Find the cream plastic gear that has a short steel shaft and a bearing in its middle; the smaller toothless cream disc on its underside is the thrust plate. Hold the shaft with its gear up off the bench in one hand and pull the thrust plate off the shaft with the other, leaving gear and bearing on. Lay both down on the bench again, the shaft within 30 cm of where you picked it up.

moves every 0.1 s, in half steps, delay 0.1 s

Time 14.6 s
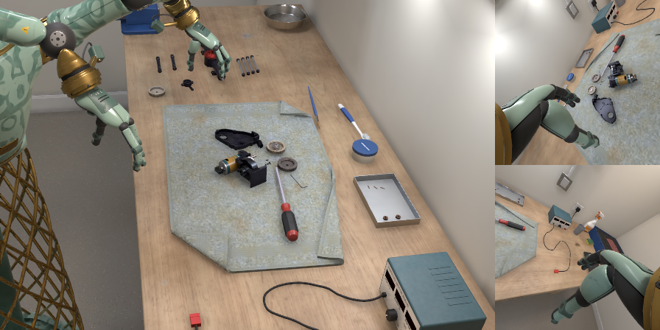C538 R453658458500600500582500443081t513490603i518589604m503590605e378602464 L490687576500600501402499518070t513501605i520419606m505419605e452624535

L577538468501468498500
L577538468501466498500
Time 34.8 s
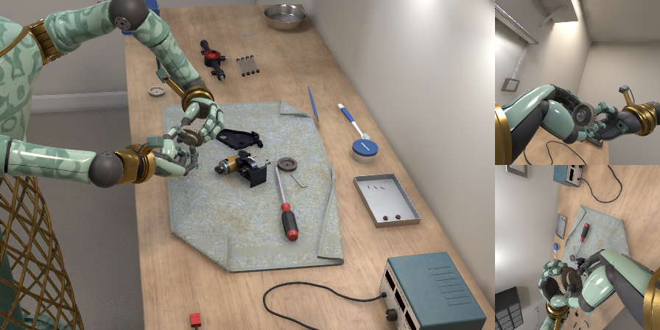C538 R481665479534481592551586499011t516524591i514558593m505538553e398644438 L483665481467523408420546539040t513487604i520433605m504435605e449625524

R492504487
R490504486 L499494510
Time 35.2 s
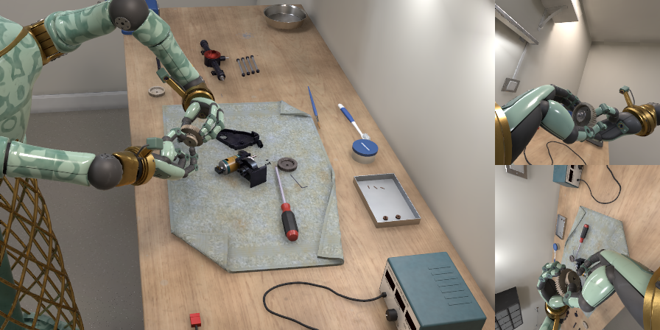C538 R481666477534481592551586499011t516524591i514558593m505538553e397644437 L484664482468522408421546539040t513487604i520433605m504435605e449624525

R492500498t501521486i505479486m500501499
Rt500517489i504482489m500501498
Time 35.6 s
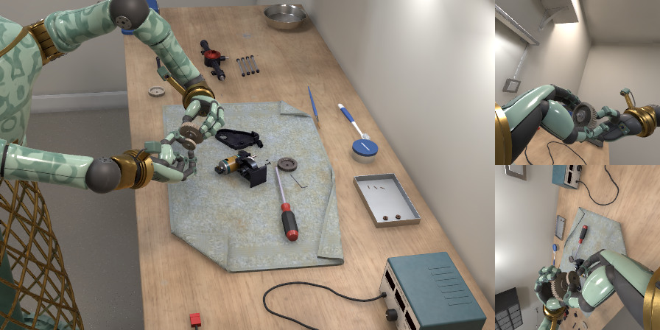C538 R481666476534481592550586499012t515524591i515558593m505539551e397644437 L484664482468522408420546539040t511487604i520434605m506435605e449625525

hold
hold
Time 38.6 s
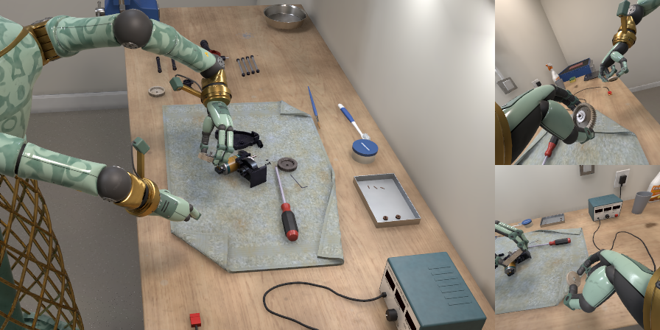C538 R476697466497571571591531473012t514523590i514558592m505538552e401646443 L492694503481588457445526579041t512488604i519433605m505435606e450633520

R487526496471484485500 L501528517523504488500
R489528496471484486500e500510500 L501528517523504488500
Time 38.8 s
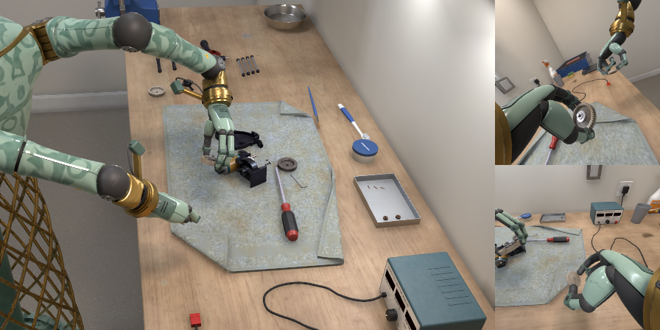C538 R476700465497577564593525475012t514523590i514558592m505538552e401645443 L493697505483591463447523582041t512488604i519433605m505435606e450633519

R489528496469484486500 L501528515523504488500
R487528496469484486500 L503528516523504488500
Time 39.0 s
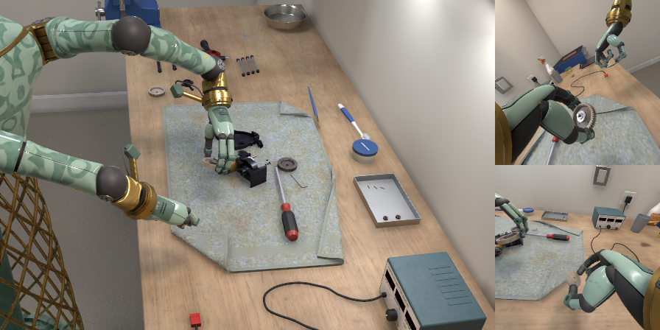C538 R475703464498584555596517478012t514523590i514558592m505538552e400645442 L493700507486595472449518584041t512488604i519433605m505435606e450635517

R487528496469484486500 L503528518523506488500
R489528496471484486500 L501528517523506488500
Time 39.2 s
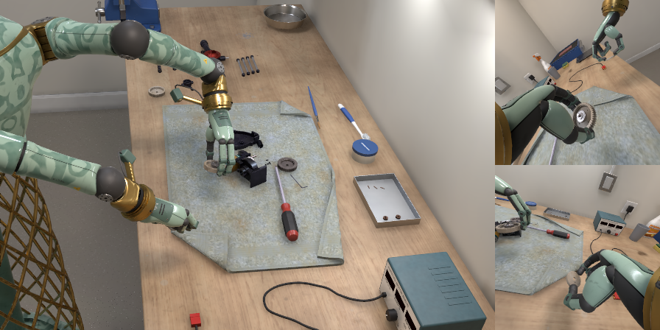C538 R474707463500591542598508484012t514523590i514558592m505538552e400644443 L494704509491598482452511587041t512488604i519433605m505435606e449637515

R490528497471484486500 L501532517521504488500
R489532496469484486500t502505498 L500544513518502489500e500538485
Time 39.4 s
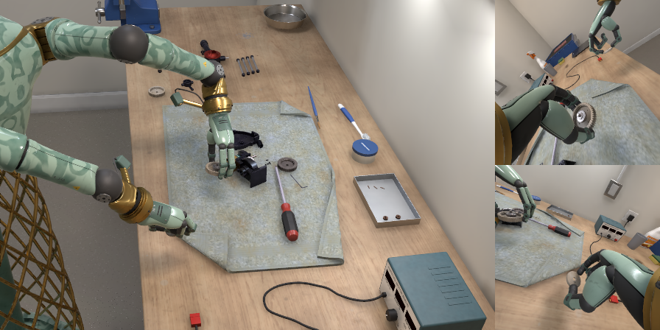C538 R474710462502594534599503488012t514523590i514558592m505538552e401643443 L495707511494599489454507588041t512488604i519433605m505435606e449638515

R489538496471486486500 L501556511515502492500
R490554499480490489500 L498558506510502495500
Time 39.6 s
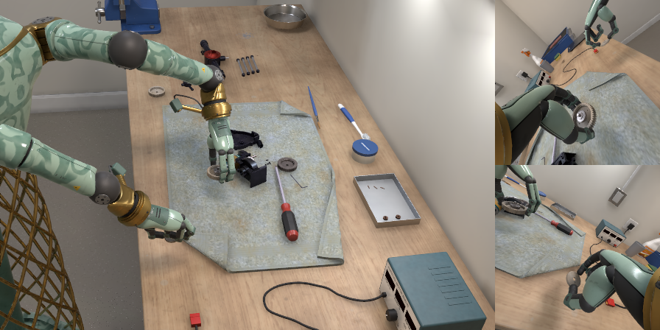C538 R474714461505597523600496494012t514523590i514558592m505538552e402642445 L496712513498600496455503589041t512488604i519433605m505435606e449641513

R492568499489494494500 L497552503
R494562500 L496542501
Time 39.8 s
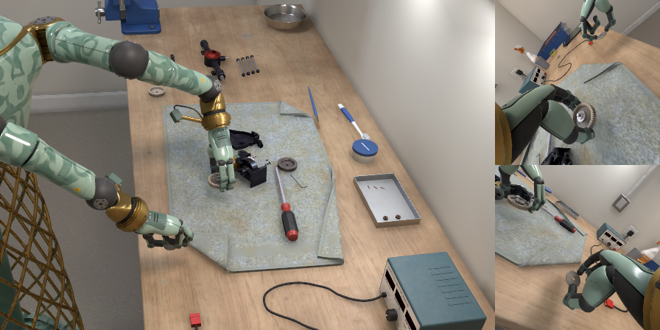C538 R473719461508599515600492499012t515523590i514558592m505538552e403644448 L496718514500600500456500590041t512488604i519433605m505435606e450645512

R494548500 L496532499
R494530500 L494518498
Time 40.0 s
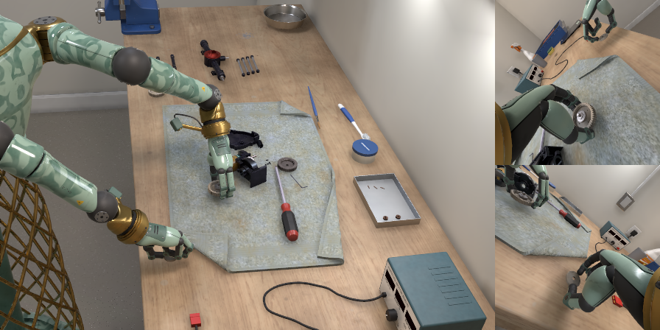C538 R473727461509599513600491501012t515523590i514558592m505538552e404650449 L496723514500600500456500590041t512488604i519433605m505435606e450648513

R491514501 L494508498
hold
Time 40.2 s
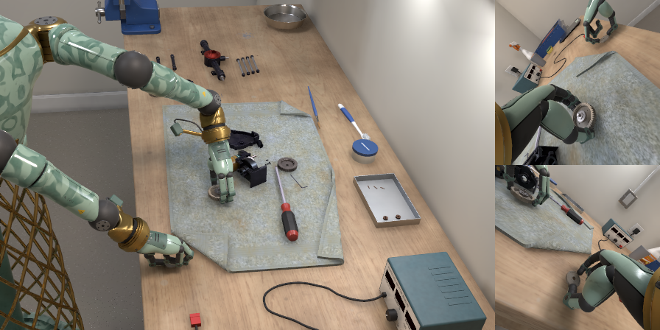C538 R474731460509599513600491500012t515523590i514558592m505538552e404655449 L496726514500600500456500590041t512488604i519433605m505435606e451650513

hold
L496498501
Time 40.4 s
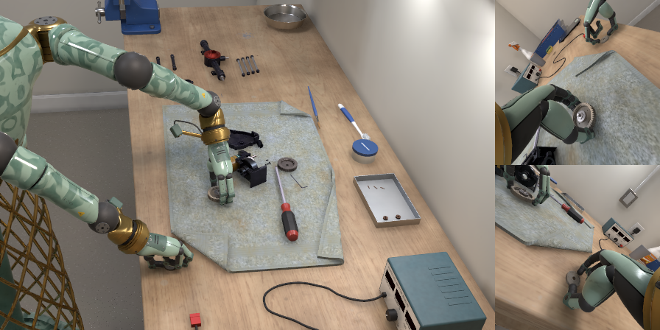C538 R473731460509599513600491500012t515523590i514558592m505538552e404655449 L496726514500600500456500590041t512488604i519433605m505435606e451650514

R495498503
hold
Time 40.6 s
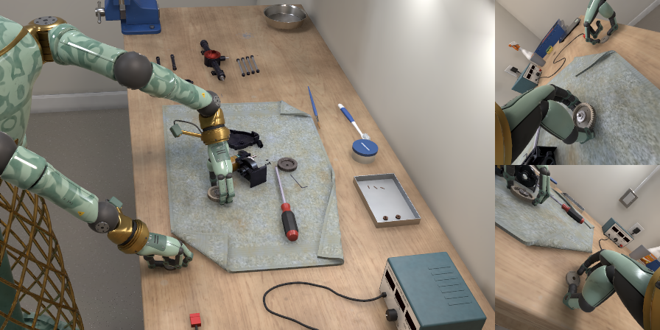C538 R473731460509599513600491500012t515523590i514558592m505538552e404655449 L496726514500600500456500590041t512488604i519433605m505435606e451650514

hold
hold
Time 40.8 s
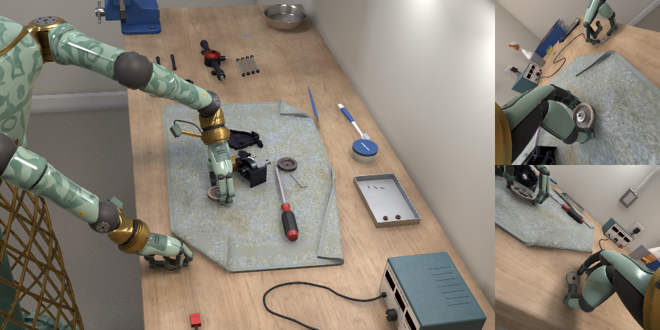C538 R473731460509599513600491500012t515523590i514558592m505538552e404655449 L496726514500600500456500590041t512488604i519433605m505435606e451650514

hold
Rt500504499i501495497
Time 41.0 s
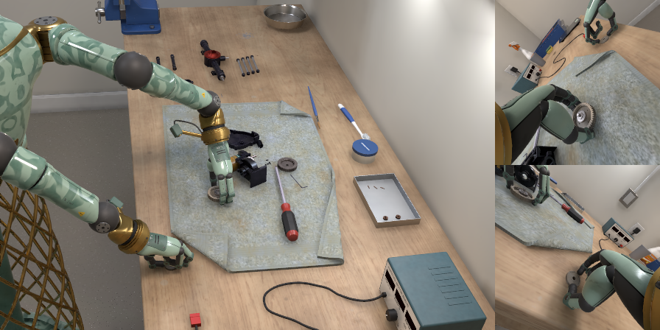C538 R473731460509599513600491500012t515523590i514558592m505538552e404655449 L496726514500600500456500590041t512488604i519433605m505435606e451650514

R492496504
hold
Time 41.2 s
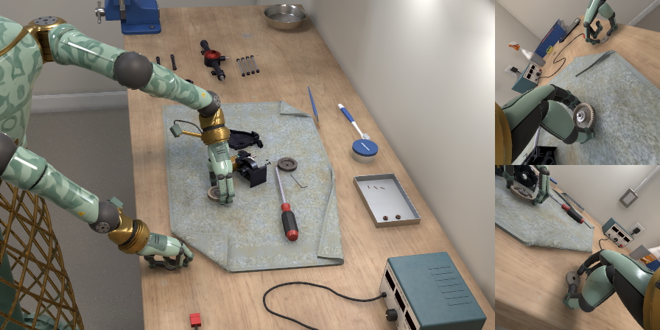C538 R473731460509599513600491500012t515523590i514558592m505538552e404655449 L496726514500600500456500590041t512488604i519433605m505435606e451650514

hold
hold
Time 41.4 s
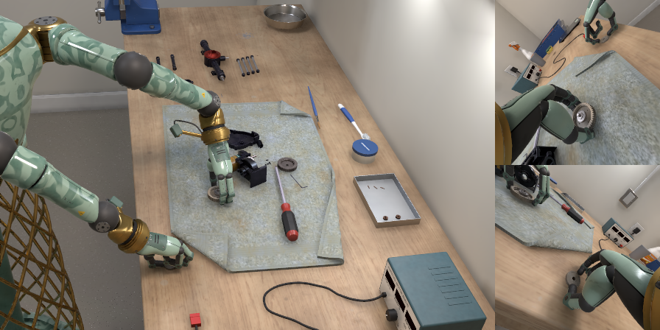C538 R473731460509599513600491500012t515523591i515557591m505538552e404655449 L496726514500600500456500590041t512488604i519433605m505435606e451650514

Rt500503499i500498499 L496500501t501487498i500506499m500507498
R493500502t500501500i500500501 Lt500499500i500501500m500501500
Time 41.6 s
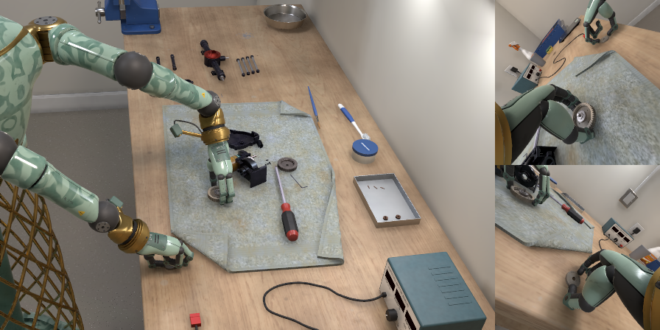C538 R473731460509599513600491500012t515523591i515557591m505538552e404655449 L496726514500600500456500590041t512488604i519433605m505435606e451650514

Rt500498500i500502500 Lt500501500i500498500m500498500
Rt500497500i500503500 Lt500502500i499497500m500497500
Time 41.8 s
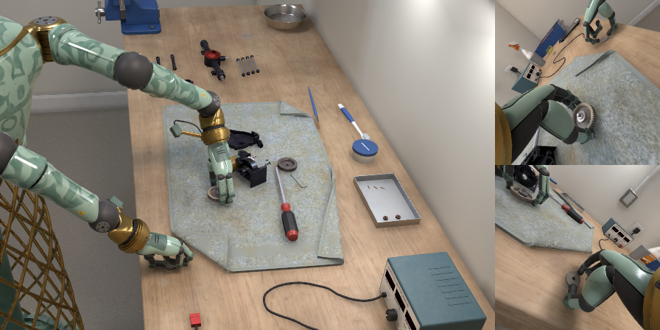C538 R473731460509599513600491500012t515523591i514558591m505538552e404655449 L496726514500600500456500590044t512490604i519433605m505434606e451651514

Rt500495500i500504499 Lt500503500i499496500m500496500
R493496502t499492500i499506500m500499504 L496498499t500508500i500492500m500493500
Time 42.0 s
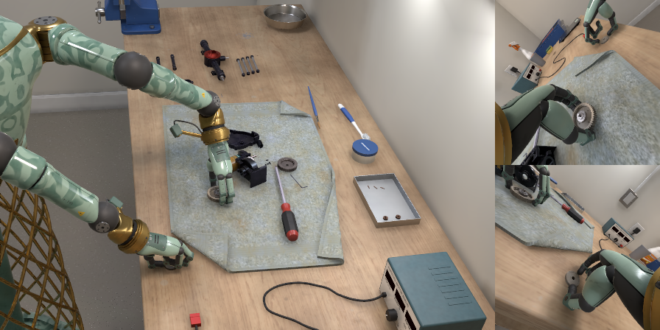C538 R473731460509599513600491500015t515521591i515560591m505538552e404655449 L496727514500600500456500590047t512491604i519431605m505432606e451651514

R493488502t498492500m500499505 L496490499m500492500
R493478502i499504501m500500505 L496478501t500505500i501496500
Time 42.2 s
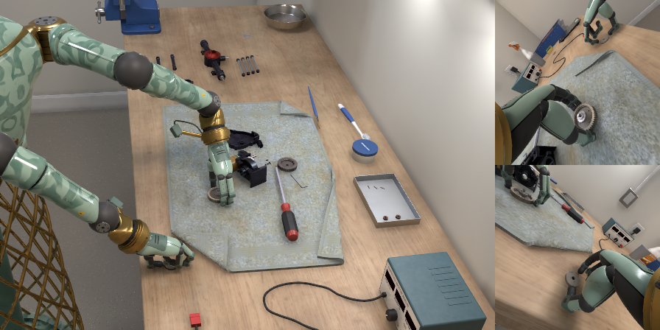C538 R473731460509599513600491500021t515517591i514563591m505537554e404654449 L496726514500600500456500590055t512495605i519426606m505428606e451650514

R492462504t499498500m500500505 L494462500m500497500
R488446505m500500505 L491448501t501500500
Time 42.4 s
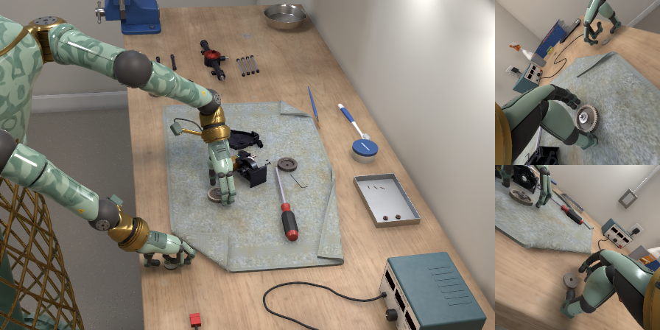C538 R473728460509599513600491500025t513513591i514565591m505537557e404650449 L496723514500600500456500590061t512498605i519424605m505424606e450647513

R475434505 L479436506
R463430505 L465430510t500499500
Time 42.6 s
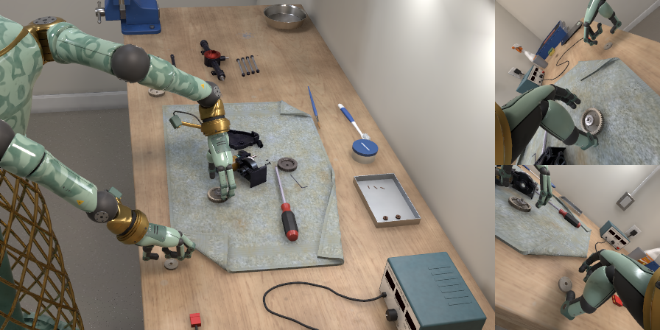C538 R472722461509599513600491500025t513513591i513566592m505537561e403642449 L495717514500600500455500590061t513498604i520424605m506424606e448642512

R455436504m500500501 L458436512
R455446504 L458448512
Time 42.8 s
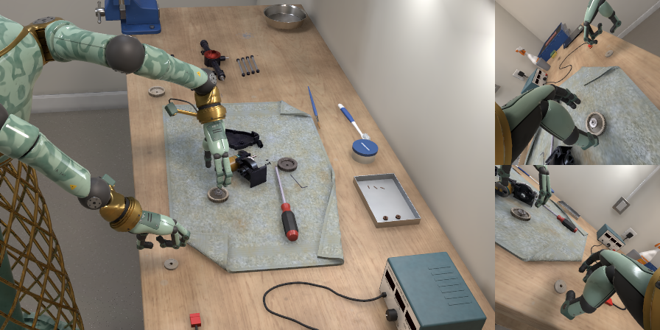C538 R468714461509599513600491500025t513513591i513566592m505537562e401633450 L491709515501600500455500589061t513498604i520424605m506424606e445636510

R463460503 L465460510
R474474502 L477472507
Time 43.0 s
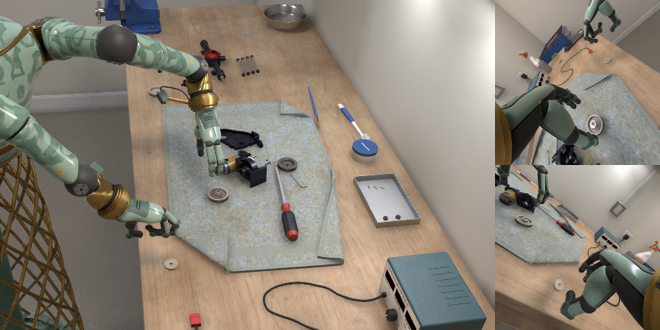C538 R464709461509599513600491500025t513513591i513566592m505537562e399627451 L487704517501600500455500589061t513497604i520424605m506424606e443633509

R487486502 L486486504
R493496502
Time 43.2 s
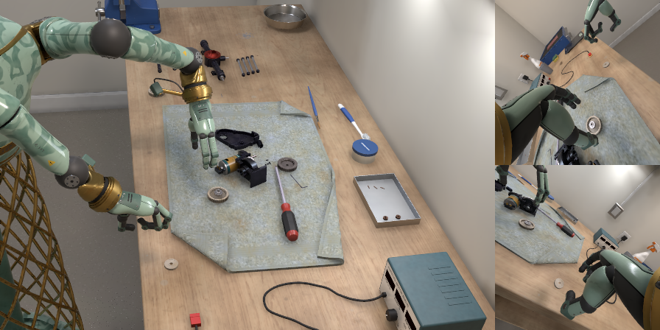C538 R462706461509599513600491500025t513513591i513566592m505537562e398625451 L485702517501600500455500590061t512497604i520424605m506424606e442631509

L498500499
hold
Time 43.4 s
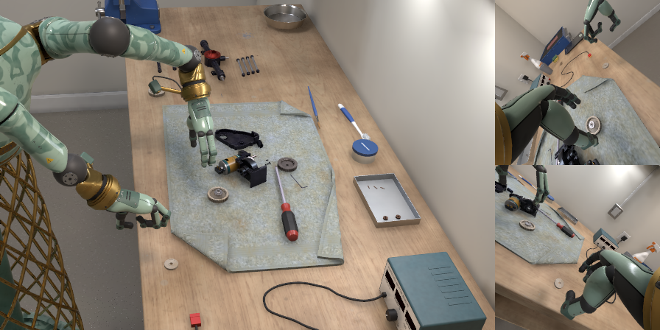C538 R462706461509599513600491500025t513513591i513566592m505537562e397625451 L485701517500600500455500590061t512497604i520424605m506424606e442631509

hold
hold
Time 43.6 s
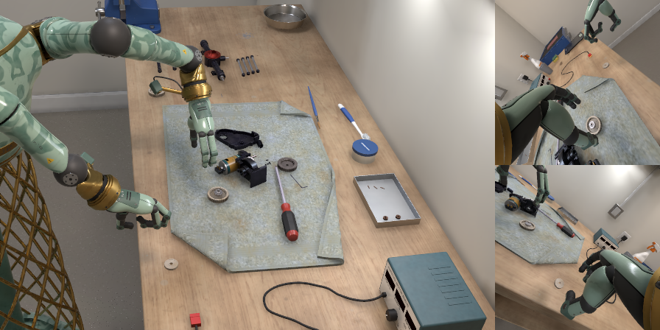C538 R462706461509599513600491500025t513513591i513566592m505537562e397625451 L485702517500600500456500590061t512497604i520424605m506424606e442631509

hold
hold
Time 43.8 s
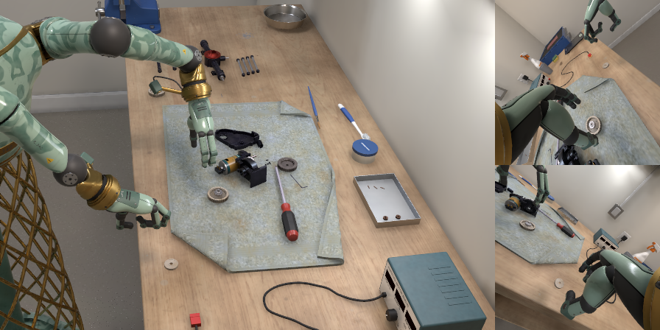C538 R462706461509599513600491500025t513513591i513566592m505537562e397625451 L485701517500600500456500590061t512497604i520424605m506424606e442631509

hold
hold
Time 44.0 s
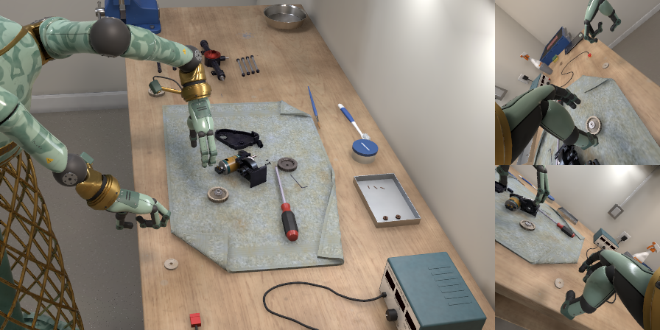C538 R462706461509599513600491500025t513513591i513566592m505537562e397625451 L485701517500600500456500590061t512497604i520424605m506424606e442631509

hold
hold
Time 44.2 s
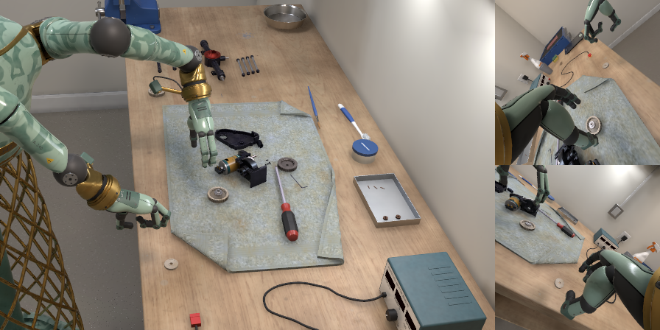C538 R462706461509599513600491500025t513513591i513566592m505537562e397625451 L485702517500600500456500590061t512497604i520424605m506424606e442631509

hold
hold
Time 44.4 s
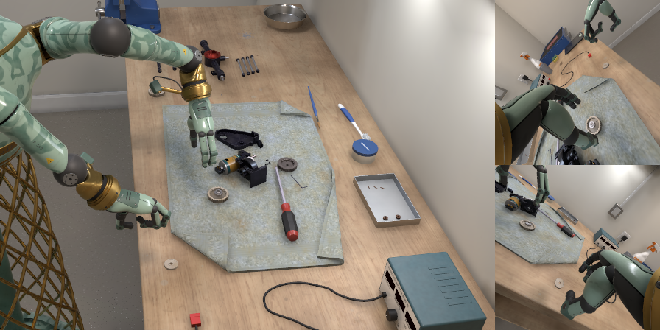C538 R462706461509599513600491500025t513513591i513566592m505537562e397625451 L485702517500600500456500590061t512497604i520424605m506424606e442631509

hold
hold
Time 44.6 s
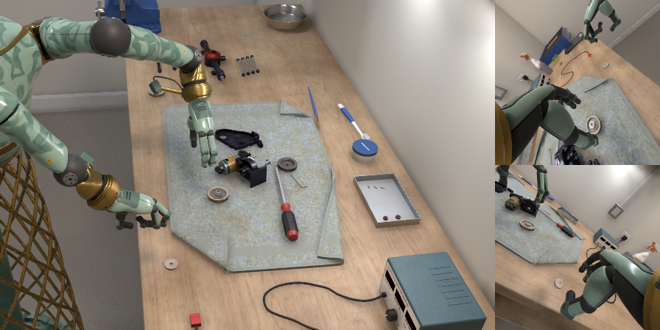C538 R462706461509599513600491500025t513513591i513566592m505537562e397625451 L485702517500600500456500590061t512497604i520424605m506424606e442631509

done
